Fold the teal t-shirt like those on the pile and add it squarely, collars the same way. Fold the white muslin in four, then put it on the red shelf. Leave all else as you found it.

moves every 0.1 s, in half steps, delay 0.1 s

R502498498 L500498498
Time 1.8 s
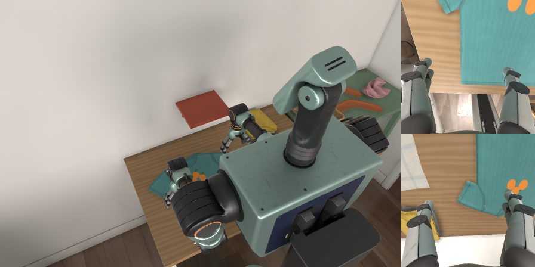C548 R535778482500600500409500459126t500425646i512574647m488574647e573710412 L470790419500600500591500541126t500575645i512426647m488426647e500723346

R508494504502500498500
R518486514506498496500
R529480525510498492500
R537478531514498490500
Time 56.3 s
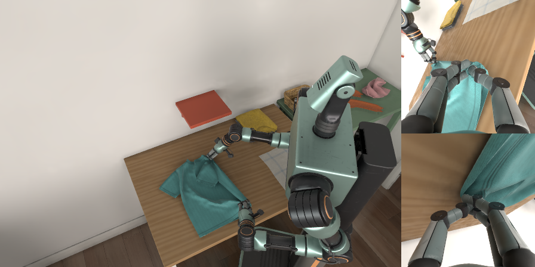C548 R503816497445583502448468420000t500504640i512496642m488498643e613765478 L544803416514546588557569455000t500509646i512496648m488494648e610756348

L490498494492502492500
L484500494488502488500
L482502494486502486500
L478504491482504484500
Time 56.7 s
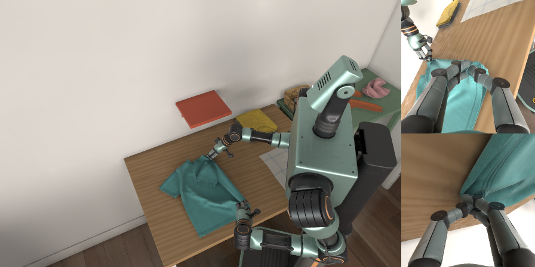C548 R503816497445583502448468420000t500504640i512496642m488498643e613765478 L541803415519550584561562450000t500509646i512496648m488494648e607758348

L478506491480504482500
L476508491481504480500
L476512491481504478500
L478514491479504479500
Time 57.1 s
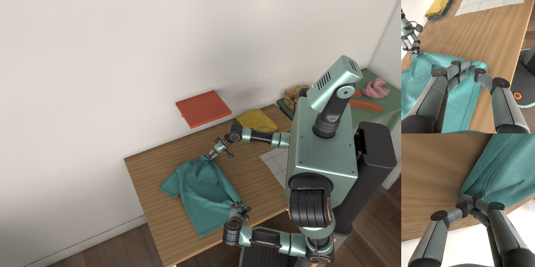C548 R503816497445583502448468420000t500504640i512496642m488498643e613765478 L536805413529558576567545440000t500509646i512496648m488494648e598762350

L480518493479506479500
L482520496481506480500
L484522496480504482500
L486522496482504484500
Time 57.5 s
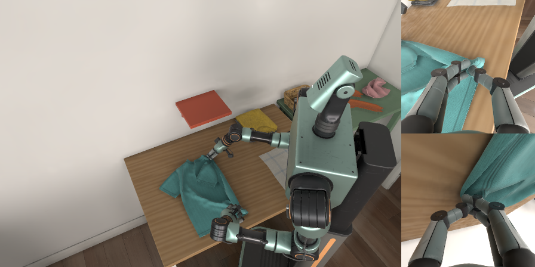C548 R503816497445583502448468420000t500504640i512496642m488498643e613765478 L532809411541563566570524433000t500509646i512496648m488494648e586765353

L488522496484504484500
L492518496486502486500
L494514496488502490500
L496508498
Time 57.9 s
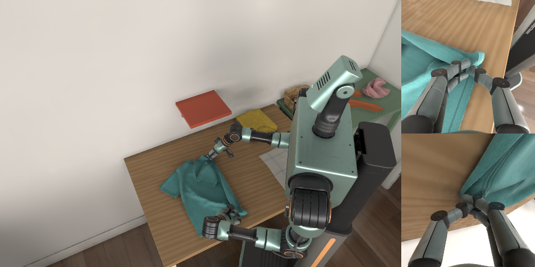C548 R503816497445583502448468421000t500504640i512496642m488498643e613765478 L530814411550565557570508429000t500509646i512496648m488494648e578766356

hold
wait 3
Rt500510492i500495496m500491494 Lt500498498i500501498m500501498
Rt500488502i500514503m500512502 Lt500510499i500488499m500489499
Rt500472505i500524504m500524503 Lt500519500i500478499m500479499
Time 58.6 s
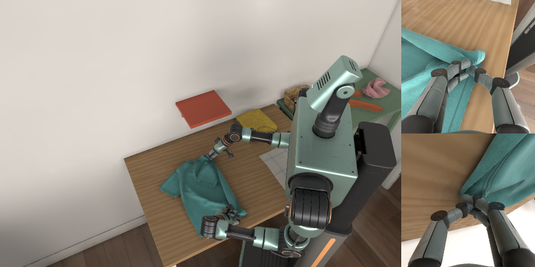C548 R503816497445583502448468420000t500504640i512497642m488498643e613765478 L529815410551565556570507429000t500509646i512496648m488494648e576767357

Ri500531505 Lt500520500i500477499m500479499
Rt500468507i500530506m500524504 Lt500513500i500484500m500485500
Rt500477503i500519503m500515502
Rt500483501i500507501
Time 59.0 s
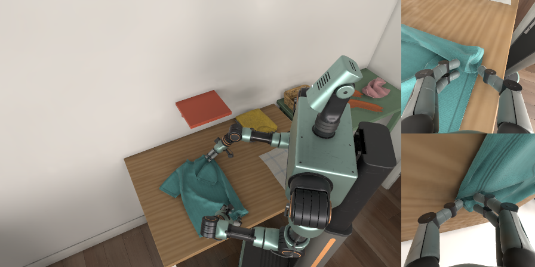C548 R503816497445583502448468420025t500479645i512522646m488519646e613765478 L529815410551565556570507429036t500528646i512475646m488475646e576767357

Rt500487500i500501500m500504500
R502502500
Rt500493500m500499499
Rt500503500i500496499m500496499
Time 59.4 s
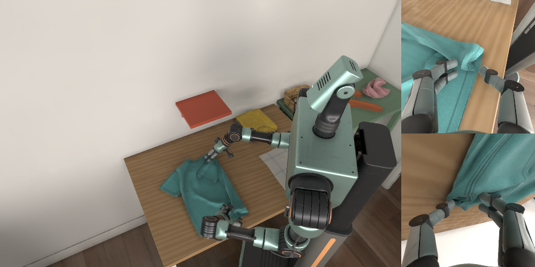C548 R503815497444583503449468420045t500466645i512529647m488527647e613765477 L529815410551565556570507429040t500529645i512473647m488472647e576767357

R504500500t500508500i500494499m500494499
R506498498t500509499i500494498m500494499 L500494498
R504492496t500508499 L498490496
R506480494t500504500i500497500m500497500 L496484494
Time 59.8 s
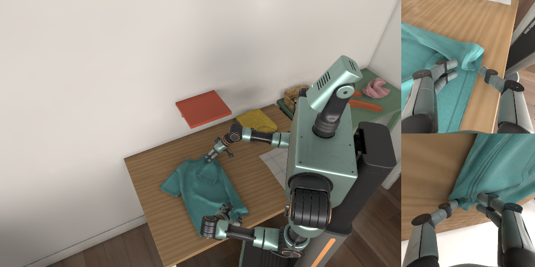C548 R503815497445583502448468420032t500473644i512523646m488522645e613765477 L529814410551565556570507429040t500529645i512473647m488472647e576767357

R510472494t500500501i500500501m500500501 L496478494
R514464492t500496501i500505501m500507501 L494470492
R514462492t500496501 L492468492
R510474494 L494478494
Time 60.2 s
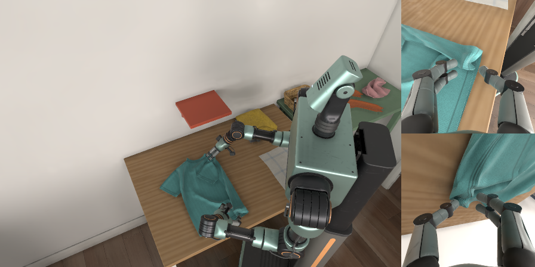C548 R505809496445583502449468420033t500474645i512524646m488523646e615764478 L528809409551566556570507429040t500529645i512473647m488472647e575767356

R504490496
hold
hold
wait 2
R502496498 L502498498500498500500
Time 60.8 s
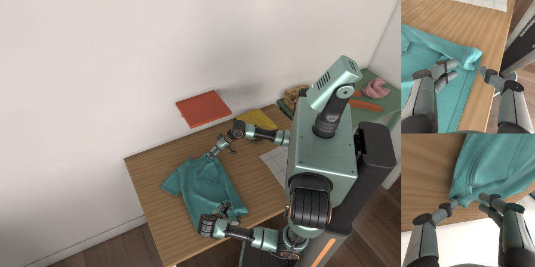C548 R506807495445583502448468420038t500472645i512527646m488528646e616764479 L527808409551565556570507429040t500529645i512473647m488472647e574767355

R502492498 L502498498504496502500
R502482498 L500496498508494504500
R500464492496506498500 L492492494508494506500
R498450486492514496500 L484488490506498508500
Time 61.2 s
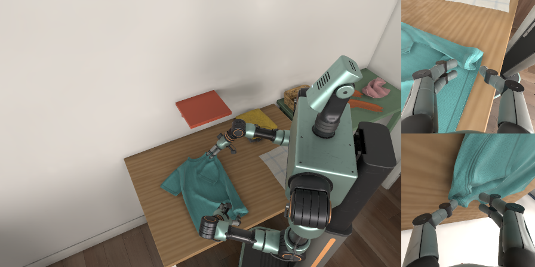C548 R506805495445583502448468421038t500472645i512527646m488528646e616764479 L527807408548564560572510431040t500529645i512473647m488472647e575767354

R493460478488522496500 L476488485502502510500
R487476474486526496500 L472490487500502512500
R490490482490518498500 L480492492
L494496496498500504500
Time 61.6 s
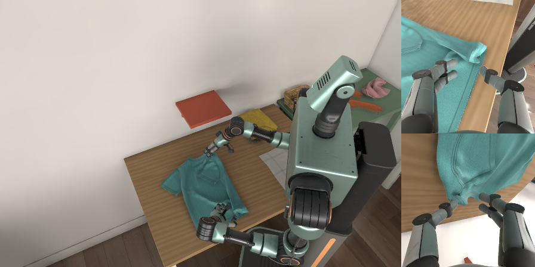C548 R504798491448585503435463433039t500472645i512527646m488528646e611766474 L521805406543567560571517431040t500529645i512473647m488472647e573767350

hold
L504498500500500500500
hold
R500498498
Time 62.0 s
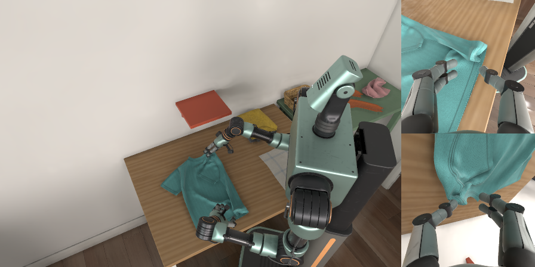C548 R504798491448585503435463434039t500472645i512527646m488528646e610766473 L521805406543568560570517431040t500529645i512473647m488472647e573767350

R498498498t500495500i500505500m500504500
R494498494502500496500t500487500i500513500m500513500 L502500500
R488500492502500494500t500479500i500521500m500521500
R484502490504500490500t500474500i500526500m500526500
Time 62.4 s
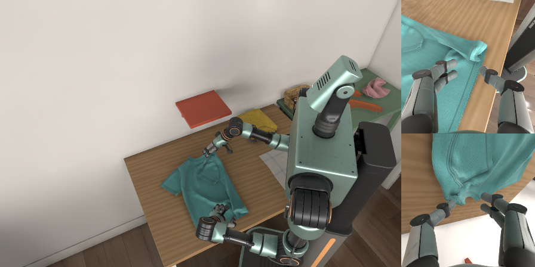C548 R503798490449586504434464434052t500465645i512534646m488534646e609766472 L521805406543568560571516431040t500529645i512473647m488472647e573767350

R482504490506502488500t500473500i500527500m500528500
R482508490506502486500t500471500i500529500m500524501
R484512490506502484500t500480500i500520500
R484514492508500484500t500488499m500511499
